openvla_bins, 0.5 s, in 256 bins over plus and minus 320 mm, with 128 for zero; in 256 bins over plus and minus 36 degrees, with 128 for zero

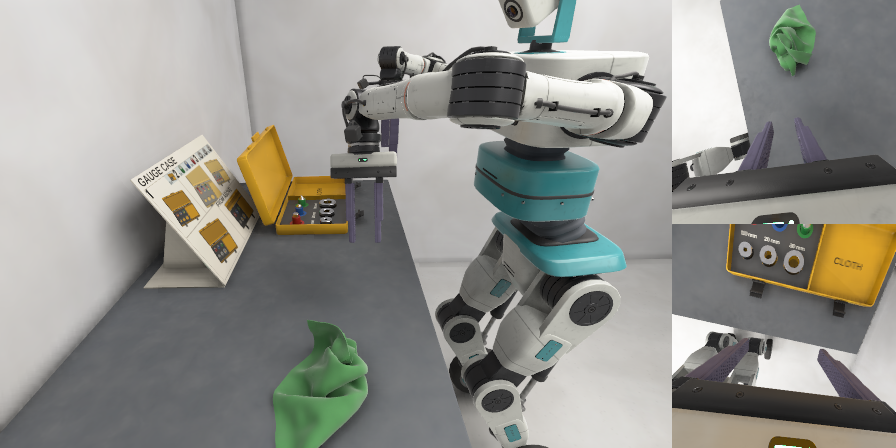R 165 -237 1167, 3 90 43, -5 -43 90, 128. L 59 25 757, 2 100 9, -99 1 16, 40. Base. Camera 497, -3 -90 -43

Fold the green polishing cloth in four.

128 128 128 128 128 128 255 118 136 115 143 215 152 80 128 128 128
